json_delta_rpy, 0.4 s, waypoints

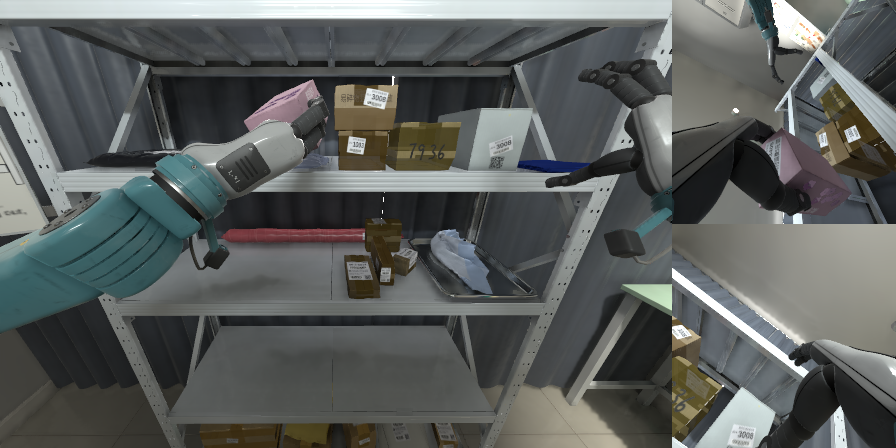R 495 -340 427, 99 14 0, 0 0 100, 96, tips 16 -25 115, 21 118 117, 4 119 118. L 469 67 434, 93 -5 36, 18 92 -34, 69, tips 15 -6 125, 21 -89 126, 4 -90 125. Base. Head 0 22. Camera 138 0 425, 93 0 -37, 0 -100 0

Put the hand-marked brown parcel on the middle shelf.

{"right": {"position": {"x": -0.1, "y": -0.5, "z": -0.3}, "thumb": {"thumb_x": -0.4, "thumb_y": 0.4, "thumb_z": 0.7}, "index": {"index_x": -0.1, "index_y": 0.0, "index_z": 0.0}, "middle": {"middle_x": 0.1, "middle_y": 0.0, "middle_z": -0.1}}, "left": {"position": {"x": -36.4, "y": -99.2, "z": 66.7}, "rotation": {"roll": 22.6, "pitch": 14.9, "yaw": 11.1}, "grip": 0.56, "thumb": {"thumb_x": 3.1, "thumb_y": -30.0, "thumb_z": -3.0}, "index": {"index_x": -0.7, "index_y": 19.8, "index_z": -1.0}, "middle": {"middle_x": -0.2, "middle_y": 9.0, "middle_z": -1.0}}, "base": {"forward": 0.2, "left": 0.0, "turn_left": 0.0}}
